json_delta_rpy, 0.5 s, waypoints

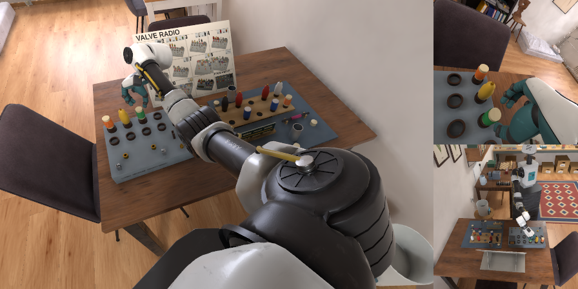R 660 -321 140, -2 8 -100, 90 43 2, 35, tips 15 22 124, 24 72 125, 6 72 125, -10 40 66, -21 39 60. Base. Head -49 53. Camera 57 -60 698, 37 -46 -81, -75 -66 2

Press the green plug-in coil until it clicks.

{"arm": {"position": {"x": -5.2, "y": 10.1, "z": -2.2}, "grip": 0.25, "thumb": {"thumb_x": -0.9, "thumb_y": 5.4, "thumb_z": 0.0}, "index": {"index_x": 0.0, "index_y": -5.9, "index_z": 0.0}, "middle": {"middle_x": 0.0, "middle_y": -7.4, "middle_z": 0.1}, "ring": {"ring_x": 0.0, "ring_y": 0.0, "ring_z": 0.1}, "little": {"little_x": 0.7, "little_y": 0.1, "little_z": -0.6}}, "head": {"pan": 0.0, "tilt": -0.1}}
